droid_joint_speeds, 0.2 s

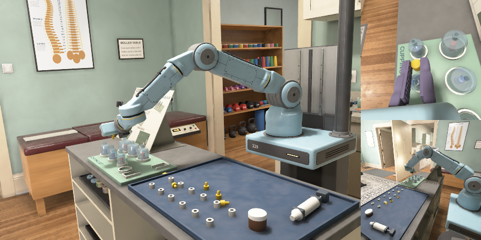R joints 14 60 -1 70 -93 68 -78, 692 -327 122, 5 -86 -51, -100 -5 0, 14. Torso joints 519. Base. Camera 1108 763 373, -55 -81 -18, -82 57 -6

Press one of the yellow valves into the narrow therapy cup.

[0.17, 0.01, -0.31, 0.29, -0.93, -0.99, 0.88, 1.00, 0.000, 0.000, 0.000, 0.00]
